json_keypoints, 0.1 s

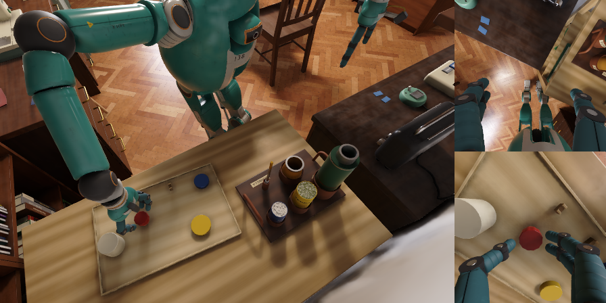R 232 -672 58, 1 1 -100, -30 95 1, 48, tips 0 -32 145, 12 32 146, -12 32 147. L 490 81 292, 0 -1 -100, 0 -100 1, 126, tips 0 75 145, 12 -74 147, -12 -74 147. Base. Camera 588 -661 742, -35 41 -84, 79 61 -3
{"right": {"points": [231.6, -672.7, 178.0, 242.5, -704.0, 57.8, 222.4, -639.5, 58.2], "thumb": [0.0, -32.4, 144.9], "index": [11.5, 32.2, 146.5], "middle": [-11.5, 32.3, 146.8]}, "left": {"points": [490.3, 81.6, 411.9, 490.4, 7.9, 292.3, 490.0, 154.0, 291.5], "thumb": [0.0, 75.1, 145.4], "index": [11.5, -74.1, 146.5], "middle": [-11.5, -74.1, 146.5]}, "base": [0.0, 0.0, 0.000]}

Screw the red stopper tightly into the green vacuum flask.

{"right": {"points": [231.3, -672.9, 164.6, 241.6, -702.2, 44.4, 222.8, -641.9, 44.7], "thumb": [0.0, -28.8, 145.0], "index": [11.5, 28.7, 146.0], "middle": [-11.5, 29.2, 146.2]}, "base": [-0.1, -0.1, 0.000]}
